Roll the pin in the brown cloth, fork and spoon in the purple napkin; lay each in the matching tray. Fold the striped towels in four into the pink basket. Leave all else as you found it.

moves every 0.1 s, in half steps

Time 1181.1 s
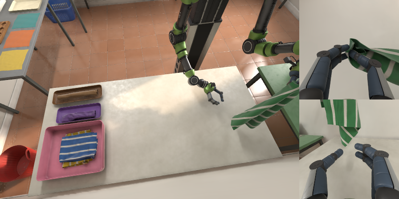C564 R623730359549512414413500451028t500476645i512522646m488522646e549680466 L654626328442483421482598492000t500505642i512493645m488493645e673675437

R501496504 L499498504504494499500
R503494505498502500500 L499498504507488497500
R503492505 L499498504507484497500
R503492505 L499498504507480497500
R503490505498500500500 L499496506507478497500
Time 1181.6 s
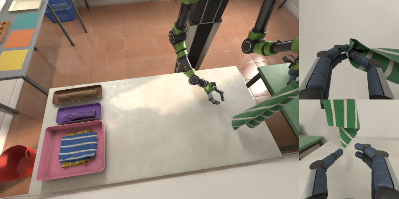C564 R623730359548511413413500451028t500476645i512522646m488522646e549680467 L654626329447486416484598494000t500505642i512493645m488493645e672675438

R503490505 L497498506507476497500
R503490505498500500500 L499496504507476497500
R505490505 L497498504507476497500
R505490505498502500500 L499496504506476499500
R506490503 L497498504506476499500i500509496
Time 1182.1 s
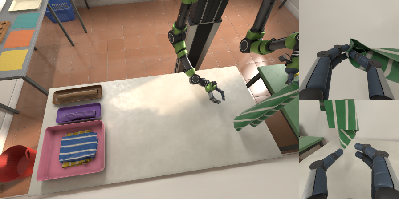C564 R624727360548510413412500452028t500476645i512522646m488522646e548680467 L655626329464492407487599497000t500505642i512493645m488493645e669676439

R505490505 L499498504506476501500
R503490505498500500500 L499498504504478501500
R503490505 L499498504504478501500
R504490503496500499500t500503499i500497499m500498499 L499498504504476501500
R506490503t500499500i500501500m500501500 L497498504504476501500
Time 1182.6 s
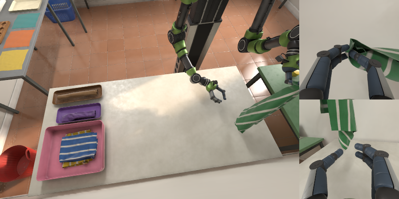C564 R625726360548509413412499452028t500477645i512521646m488522646e547680468 L655626329480496402487599498000t500505642i512493645m488493645e666676439

R506490503498502498500t500502500i500498500m500498500 L497498504504476503500
R505488505498502498500t500505499i500496499m500496499 L499498504504476503500
R505490505t500508498i500494499m500494499 L499498504502476502500
R505490505t500499501i500502501m500501501 L499498504502478502500
R505490505498500500500i500504501m500503501 L499498504502478502500
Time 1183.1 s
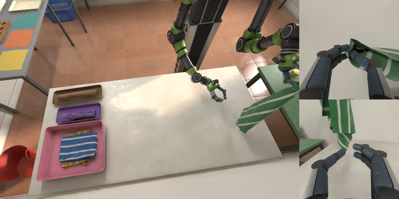C564 R626724361547508412412499453018t500482644i512517645m488518645e546679468 L655626329496498400486599498000t500505642i512493645m488493645e663676439

R505490505 L497498504501476504500t500490496
R505490505498500500500 L497498504501476504500
R504490503498502500500 L498498502501476504500
R504490503 L500498502500476502500t500490495i500510496
R503490505498502500500 L500498502500476502500m500510495
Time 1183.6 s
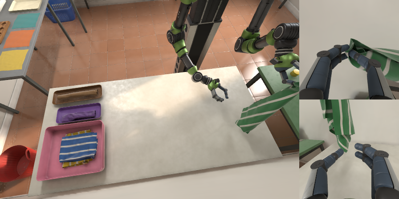C564 R627722361546507412411499454027t500478646i512522647m488522646e546679468 L655626329515499401484599497000t500505642i512492645m488493645e659676438

R505488505 L499498504500474502500
R505490505498500498500 L499498504499474504500
R505490505 L497498504499474504500
R505490505498500500500i500499500 L500498502498476502500
R505488505498500500500 L498498502498476502500
